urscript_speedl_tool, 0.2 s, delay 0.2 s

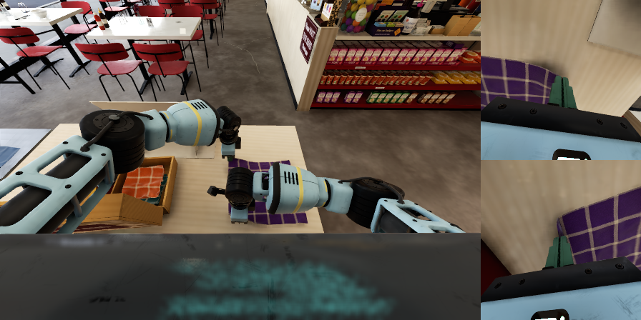R 0 596 231, 0 100 2, 5 -2 100, 2. L -43 566 462, 0 100 8, 1 -8 100, 2. Base. Head 0 52. Camera 625, 0 78 62, 100 0 0

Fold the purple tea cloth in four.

speedl(in_tool([-0.006, 0.020, 0.018, 0.00, 0.00, 0.00]), a=5) # right
rq_move(255) # right
speedl(in_tool([0.000, 0.000, 0.000, 0.00, 0.00, 0.00]), a=5) # left
rq_move(251) # left
set_base([0.000, 0.000, 0.00])
set_head([0.00, 0.00])
